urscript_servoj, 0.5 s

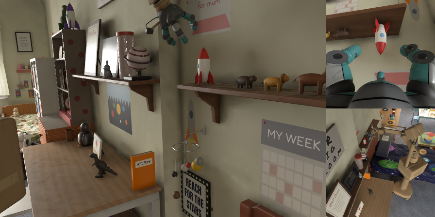R joints -37 40 95 0 53 -60, 673 481 1482, 49 36 -80, -20 93 30, 89, tips 0 -55 120, 48 28 119, -48 27 119. Torso joints 410. Camera 838 -496 1391, -25 95 -18, 97 24 -4
servoj([-0.6422, 0.7043, 1.6538, -0.0002, 0.9198, -1.0490])
rq_move(84)
set_thumb([0.000, -0.055, 0.120])
set_index([0.048, 0.028, 0.119])
set_middle([-0.048, 0.027, 0.119])
set_torso([0.410])

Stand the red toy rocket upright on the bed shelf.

servoj([-0.6427, 0.4748, 1.8155, -0.0003, 0.9242, -1.0488])
rq_move(82)
set_thumb([0.000, -0.054, 0.119])
